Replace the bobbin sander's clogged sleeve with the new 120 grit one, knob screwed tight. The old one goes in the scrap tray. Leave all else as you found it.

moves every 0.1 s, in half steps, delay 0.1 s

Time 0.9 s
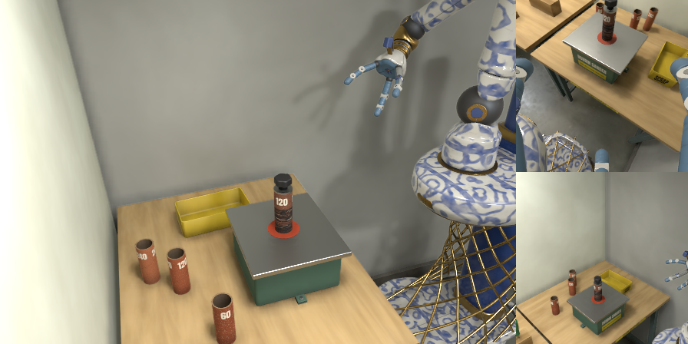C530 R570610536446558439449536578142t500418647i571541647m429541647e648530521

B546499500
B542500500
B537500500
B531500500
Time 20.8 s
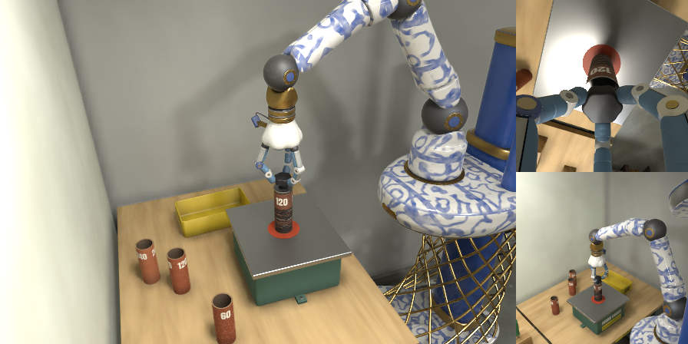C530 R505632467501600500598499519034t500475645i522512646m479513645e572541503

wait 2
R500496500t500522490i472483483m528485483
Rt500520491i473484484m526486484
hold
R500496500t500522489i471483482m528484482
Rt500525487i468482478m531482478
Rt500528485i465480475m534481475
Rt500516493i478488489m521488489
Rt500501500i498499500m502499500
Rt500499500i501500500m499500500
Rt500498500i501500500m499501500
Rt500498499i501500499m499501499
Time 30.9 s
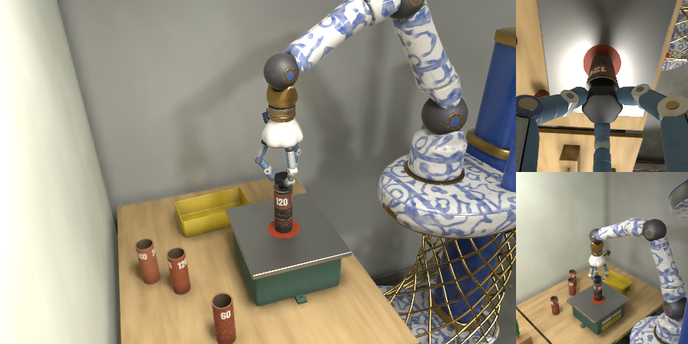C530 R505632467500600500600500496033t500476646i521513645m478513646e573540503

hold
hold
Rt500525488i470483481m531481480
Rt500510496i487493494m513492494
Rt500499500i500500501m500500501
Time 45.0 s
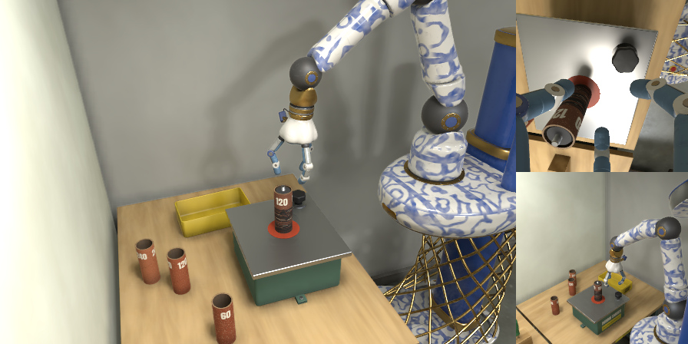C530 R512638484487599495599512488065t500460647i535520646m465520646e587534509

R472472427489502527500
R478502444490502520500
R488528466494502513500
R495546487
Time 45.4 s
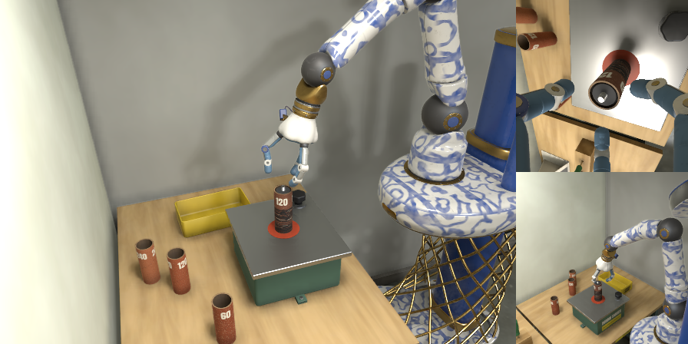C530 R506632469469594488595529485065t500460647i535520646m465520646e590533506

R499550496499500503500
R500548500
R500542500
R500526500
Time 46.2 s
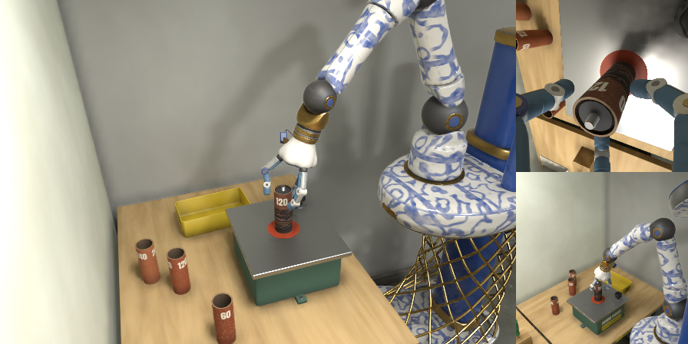C530 R506645467467593487594531484065t500460647i535520646m465520646e583536504

Rt500505500i496498500m504498500
Rt500505500
Rt500506500i496498500m504498500
Rt500505500i496498500m504498500
Rt500506500i496498500m504498500
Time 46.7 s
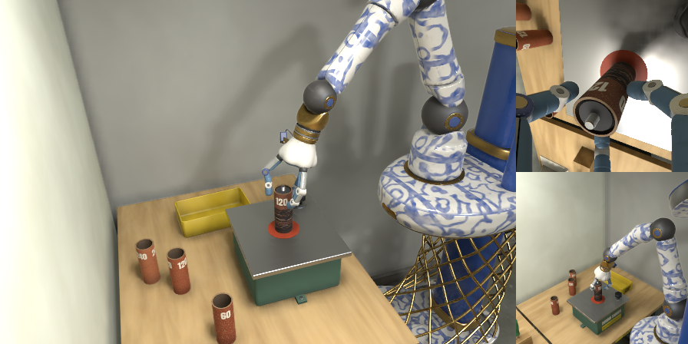C530 R506645467467593487594531484056t500466647i531519646m468518646e583536504

Rt500506500i497498500m504498500
Rt500506500i497497500m504498500
Rt500500499i497498500m504498500
Rt500499499i496498500m504498500
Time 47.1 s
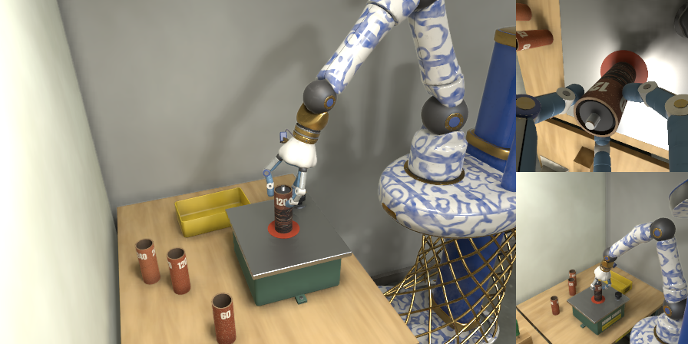C530 R505645468467593487594531484045t500471647i527516646m473516646e583536504

Ri501500500m504497500
Rt500501500i499500500m499500500
Rt500507498i492496498m506496498
Rt500514496i484491494m514492494
Rt500518493i479488490m520488490
R500492500
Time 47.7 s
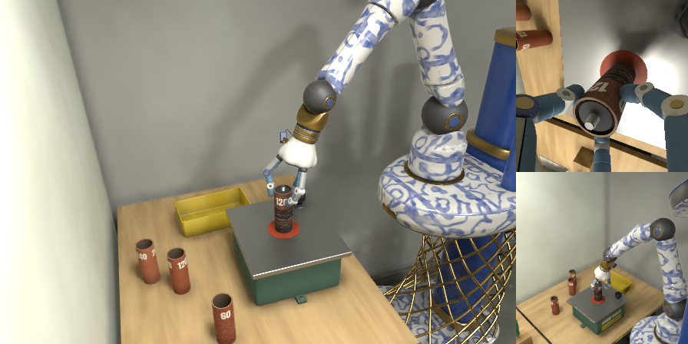C530 R505645468467593487594531484040t500472646i525514646m476514646e583536504

R500482500i481489491m519489491
R500472500
R502464499t500515494
R503442501
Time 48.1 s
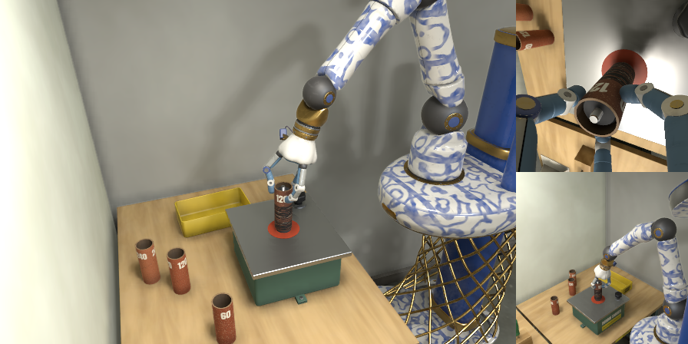C530 R505642468467594487594531484039t500473646i525515646m477515646e584535505

R503422501
R500404500
R500394500
R501388502
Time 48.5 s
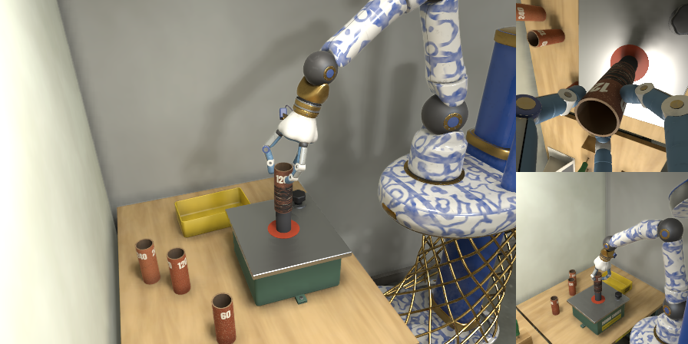C530 R506627468467594487594531484039t500473646i525515646m477515646e592533506

R496396506
R478430523500506500500
R459474546499512498500
R441522561499514498500
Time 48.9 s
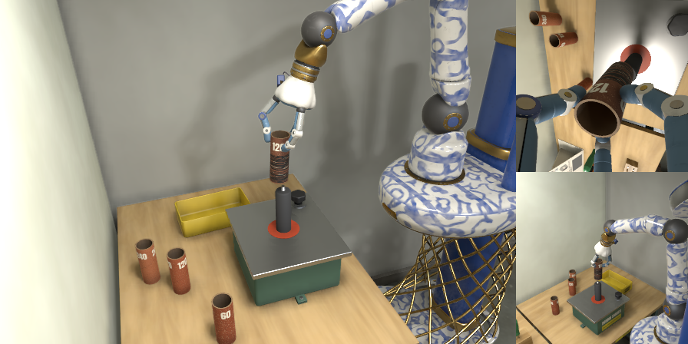C530 R503609471467593488593531482039t500473646i525515646m477515646e598531507

R434544570501516497500
R434552570501516497500
R436554570499518498500
R437556567500516500500
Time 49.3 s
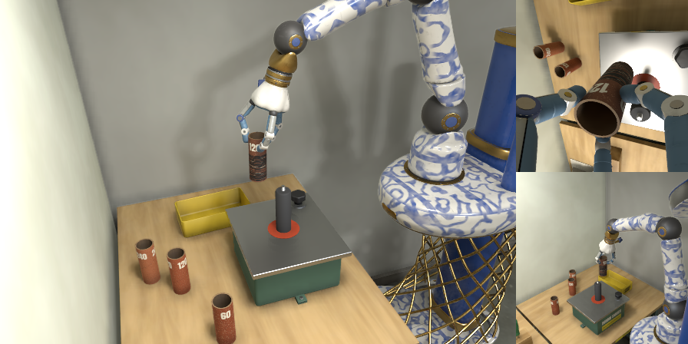C530 R489618485468594491591529472039t500473646i525515646m477515646e587534509

R440558568502516499500
R439560567502516499500
R439562567500516500500
R441564566500516500500
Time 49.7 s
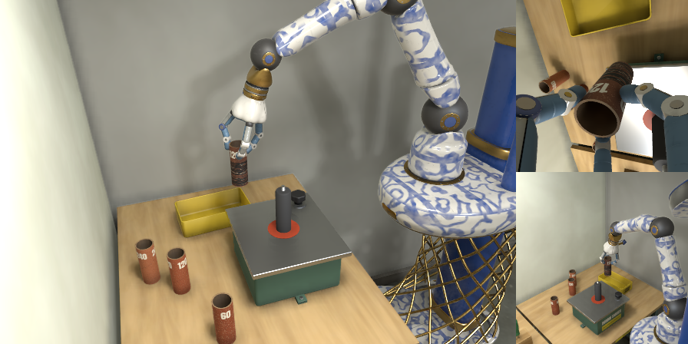C530 R476630499468595495588528461039t500473646i525515646m477515646e573540512

R442566563503516501500
R441568561503516501500e437546508
R443568561501514502500e438552510
R445570560501514502500
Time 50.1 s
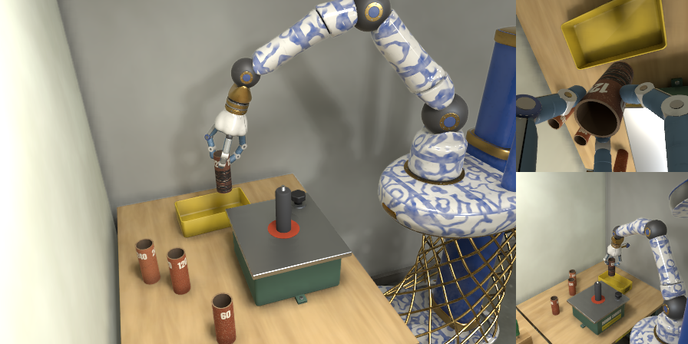C530 R463644513468595499583527451039t500473646i525515646m477515646e559549515

R450568556501514502500
R462560541501510502500i480489490m519487490
R475548526501506502500
R488528513501504502500
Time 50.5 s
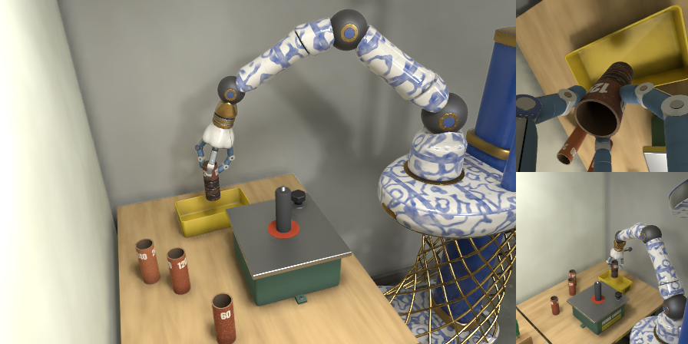C530 R454657523468595502579527445039t500473646i524515646m477514646e548561518

hold
hold
hold
hold
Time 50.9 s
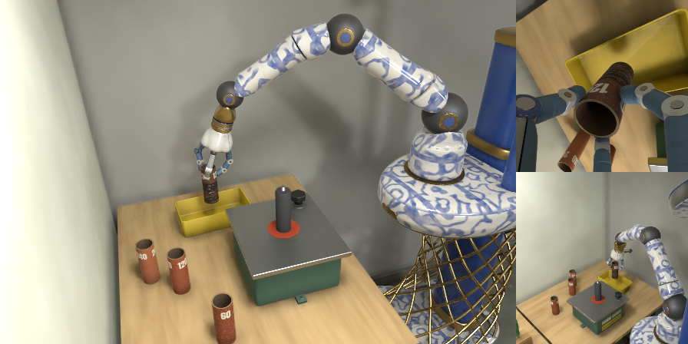C530 R453660524468595503578528444039t500473646i524515646m477514646e546563519

R500516500
R500532500
R501550502497498499500
R501560502
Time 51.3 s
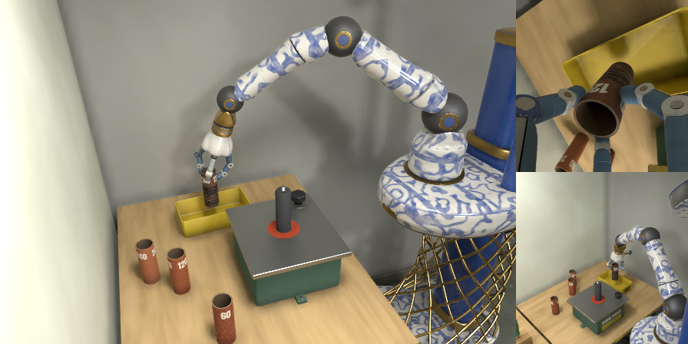C530 R453664524468595502578528444039t500473646i524515646m477514646e545565519

R501556502
R500546500
R500534500
R500524500
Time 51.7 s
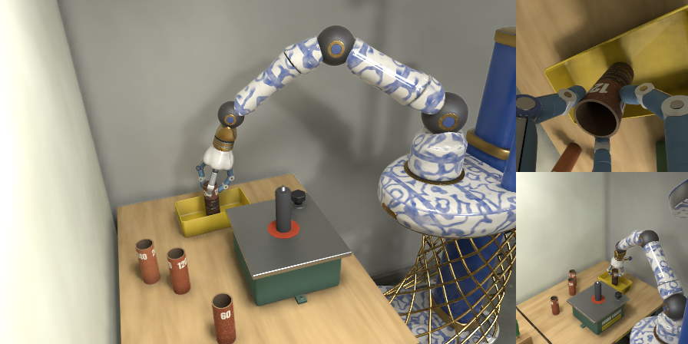C530 R453675524468595501579527444039t500473646i524515646m477514646e541570520

R500512500
hold
Ri481488491m520489490
hold
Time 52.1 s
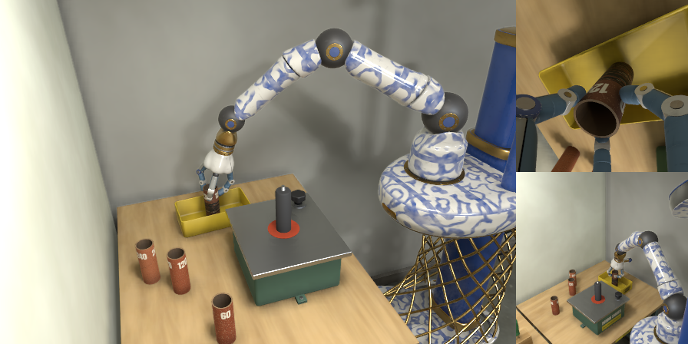C530 R453678524468595501578527444039t500473646i524515646m477514646e540572520

Rt500511496i486491494m515492493
Rt500504499i495497498m505497498
Rt500499500i500501500m499500500
Rt500499500i500501500m499500500
Rt500498500i501501500m498500500
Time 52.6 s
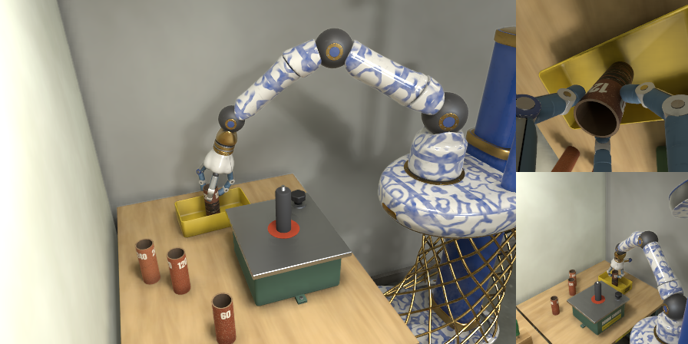C530 R453678524468595501578527444041t500472646i525515646m476515646e540572520

Rt500498500i502501500m498501500
Rt500494500i505503500m495503500
Rt500489500i510505500m490506500
Rt500486500i512506500m488507500
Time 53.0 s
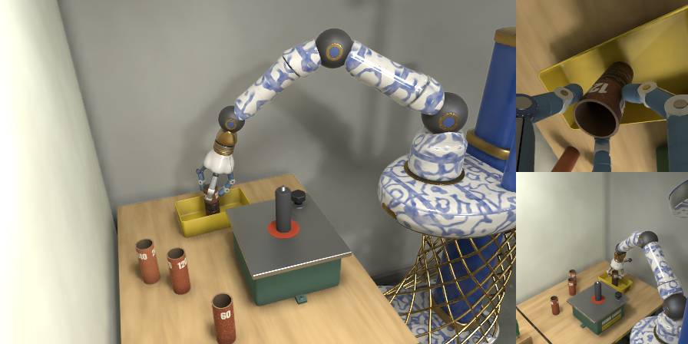C530 R453678524468595501578527444048t500468646i528517646m473516646e540572520

Rt500490500
hold
hold
hold
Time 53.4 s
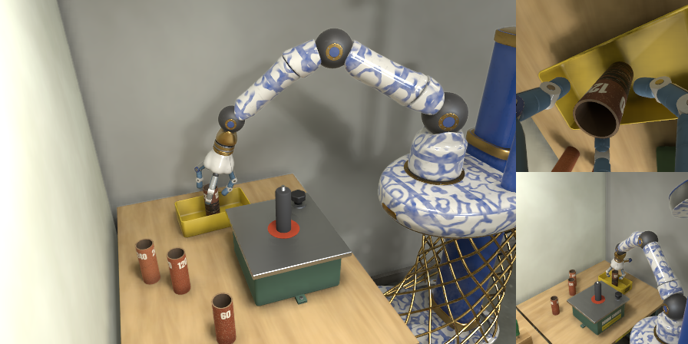C530 R453678524468595501578527444074t500455646i539523646m462523646e540572520

hold
hold
R500498500
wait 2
R500496500
R500480500
R502462499
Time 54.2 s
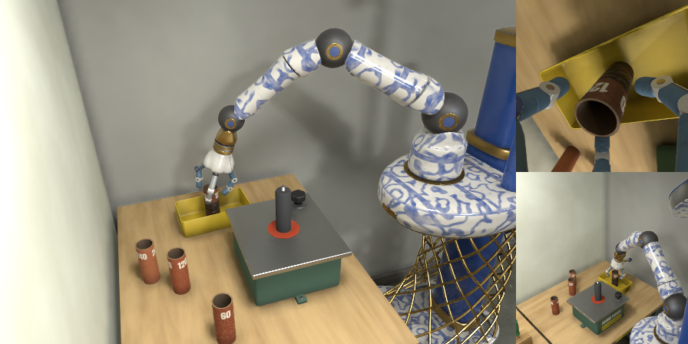C530 R453677524468595501578527444074t500455646i539523646m461523646e540572520

R502446499
R499436496
R493442475500496500500
R489454446500492500500
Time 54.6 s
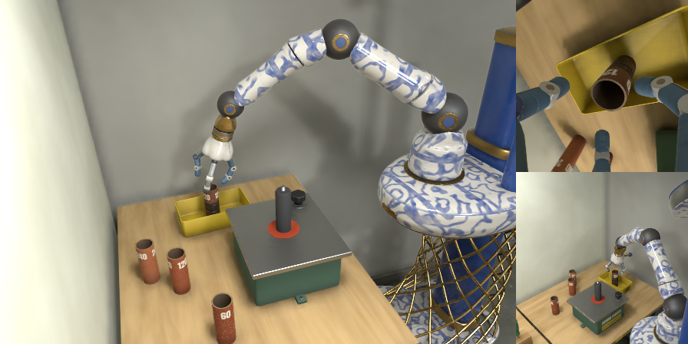C530 R453665524468595501578527444075t500455646i539523646m461523646e543567520

R484466421500488500500
R481478407500484500500
R480488403501484502500
R479492401501484502500
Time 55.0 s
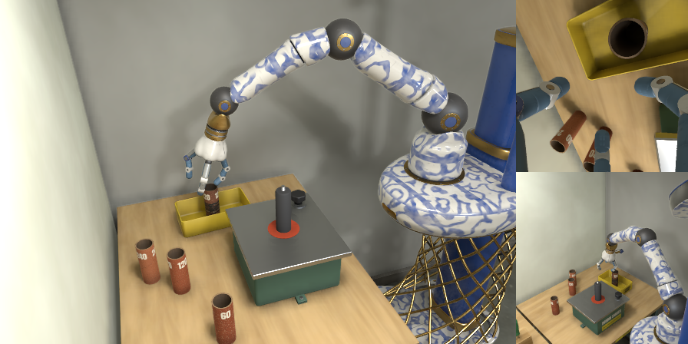C530 R450659507468595498583528452075t500455646i539523646m461523646e544565514

R479494399499484503500
R481498399499484503500e487522452
R479500401499484503500
R481502399501484502500
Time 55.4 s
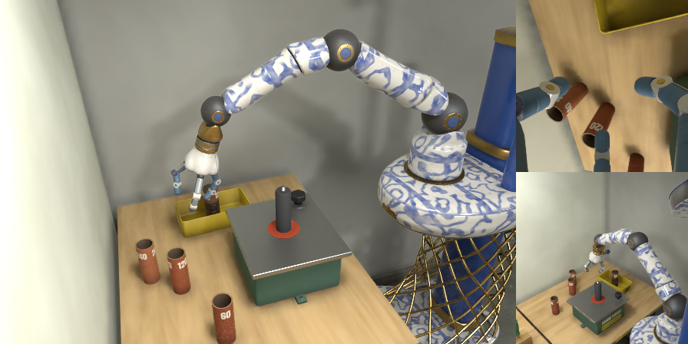C530 R445658485467594495588529462075t500455646i539523646m461523646e541569505

R479506401501484502500
R481508400499484504500
R481512405499484504500
R481516411499486504500
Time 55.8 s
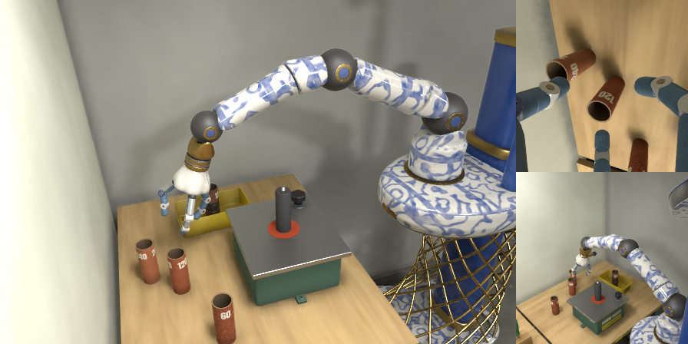C530 R442659464466594491591530473075t500455646i539523646m461523646e538578495

R486522431499488503500
R492522454
R495514480499496503500
R498506494
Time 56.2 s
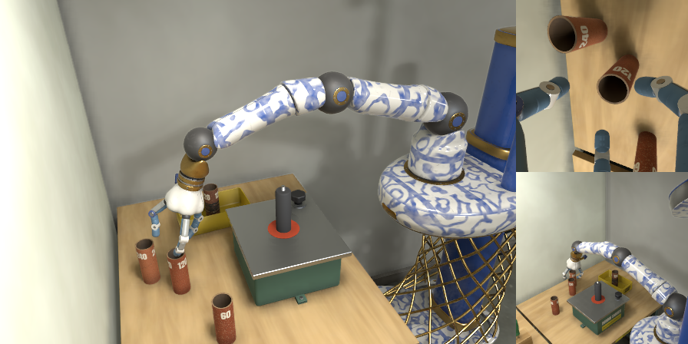C530 R439664451466593489593531479075t500455646i539523646m461523646e535589487

hold
hold
R501508502t500505500i496498500m504497500
R501520504
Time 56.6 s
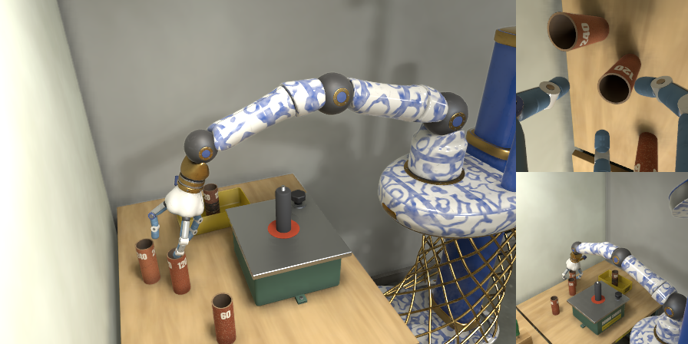C530 R439664451465593488593532480074t500455646i539523646m461523646e535589487

R501532504t500505500
R501540504t500505500i496498500m504498500
R501546502t500505500i496498500m504498500
R501544502t500505500i496498500m504498500
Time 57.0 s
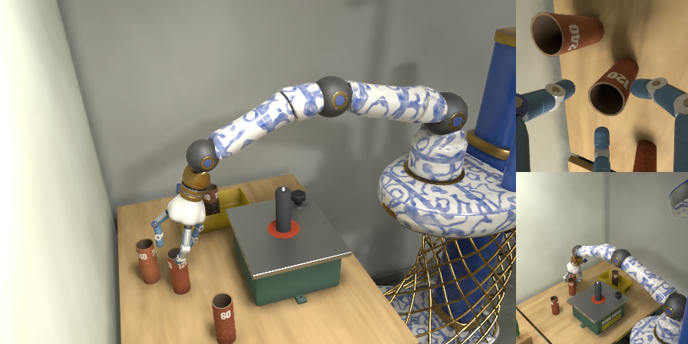C530 R439672452465593488593532480063t500461647i535520646m466520646e534591487

R500534500t500505500i496498500m504498500
R502524499t500505500i496498500m504498500
R500512500t500505500i497498500m504498500
Rt500505500i497498500m504498500
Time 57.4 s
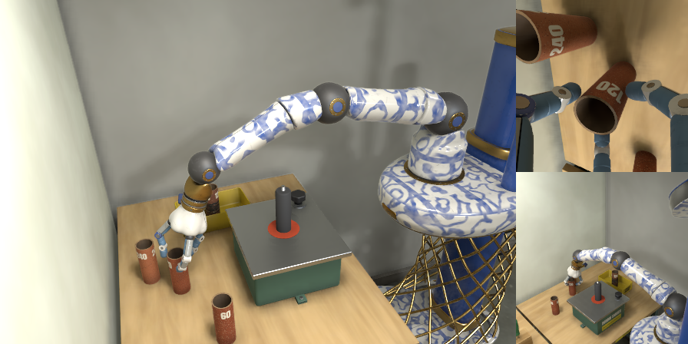C530 R439678451465593488593532480051t500468647i530518646m470517646e533595487

Rt500505500i497498500m504498500
Rt500505500i497498500m504498500
Rt500505500i497498500m504498500
Rt500499500i500499500m499500500
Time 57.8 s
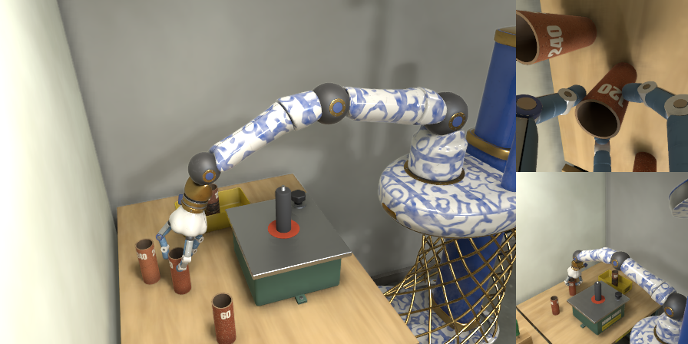C530 R439678452465593488593532480043t500473647i527516646m474515647e533595487

Rt500505498i494496498m506496498
Rt500511496i487493496m513492495
Rt500515494i482490493m518489492
hold
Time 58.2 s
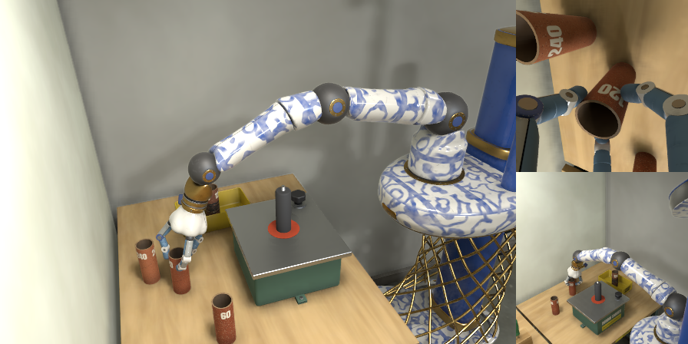C530 R439678452465593488593532480040t500475646i526515646m475515646e533595487

hold
R500482500
R503462501
R514440503
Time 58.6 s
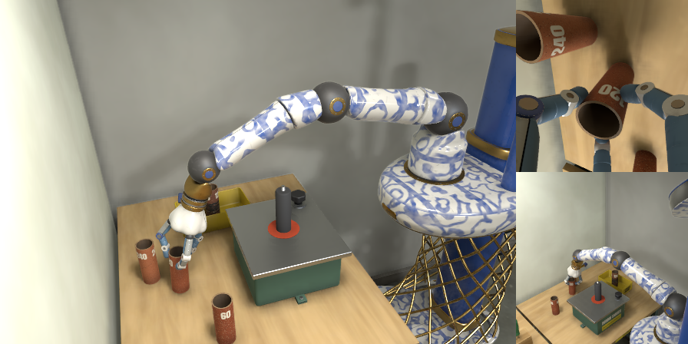C530 R439676452465593488593532480039t500476646i525515646m476514646e533595487

R525424506499500498500
R539412509
R552410513
R560410514501498497500
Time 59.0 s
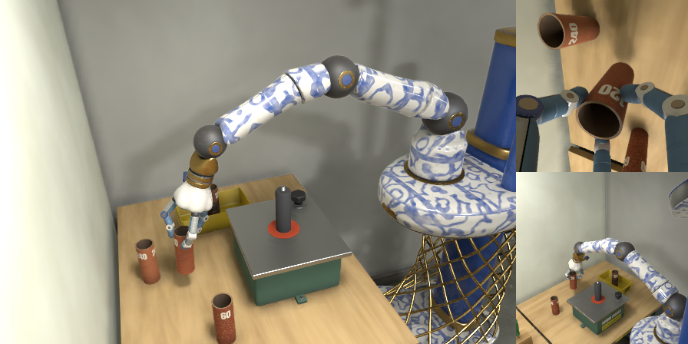C530 R445660453466593488593532480039t500476646i525515646m476514646e538580490

R565414515
R567416516
R568418518
R570420517501498497500e567430514
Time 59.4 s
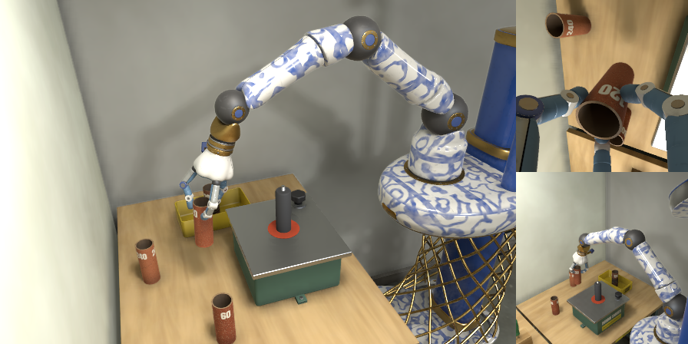C530 R459642456466593488593531481039t500476646i525515646m476514646e549560494

R572422517
R576424515501498496500
R576424517
R576428517
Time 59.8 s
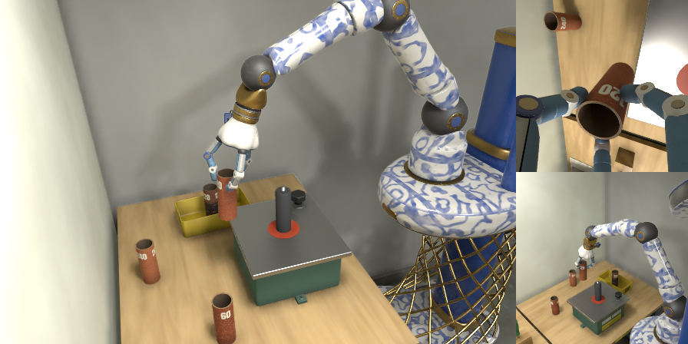C530 R474626460467594488593531482039t500476646i525515646m476514646e565546499

R579430518501498496500
R581434520
R584440521
R585456518501498497500
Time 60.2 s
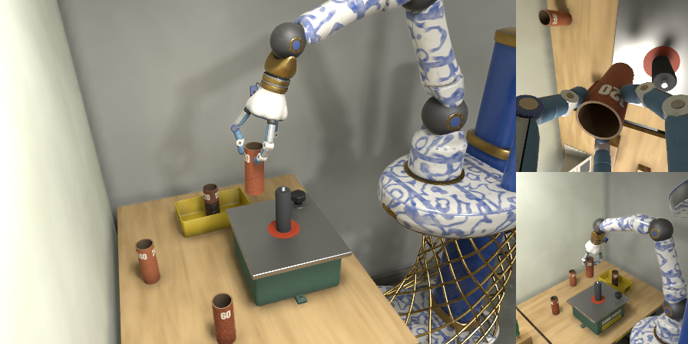C530 R491612464468594487594530483039t500476646i525515646m476514646e582536503

R578476517
R553504513501498496500
R528524507
R510522503501500497500
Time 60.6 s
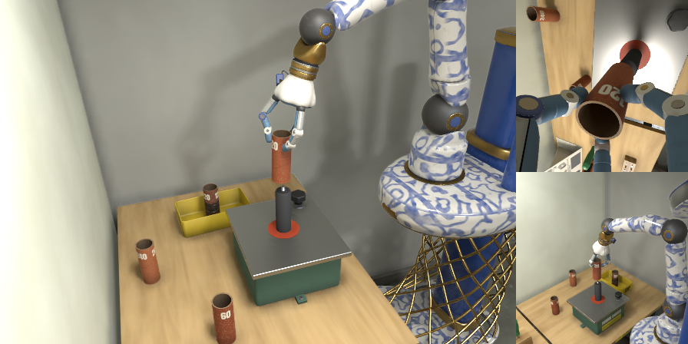C530 R505609467469594487594529484039t500476646i525515646m476514646e597532506

Rt500512495i483492493m518491492
hold
hold
R496510499501500496500
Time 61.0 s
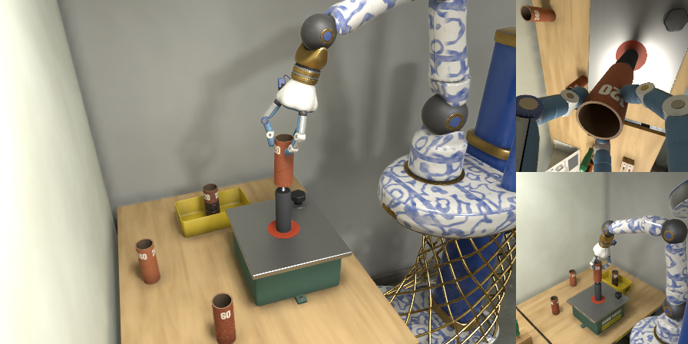C530 R506611468470595488595528484039t500476646i525515646m476515646e597532506

R494518500
R494522500
R498522501499500498500
R500524500
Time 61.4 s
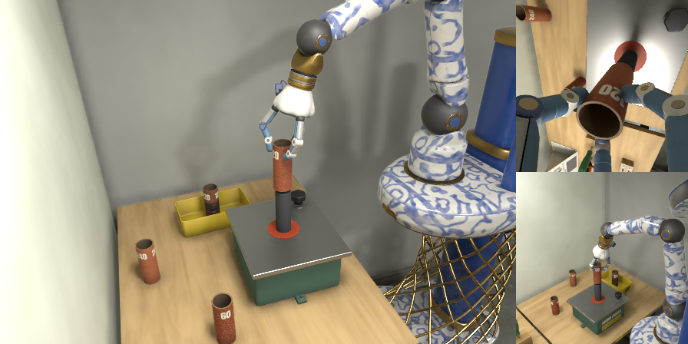C530 R505615468472595488595526484039t500476646i525515646m476515646e595532506

R498524501
R501530502
R503540501
R500560500
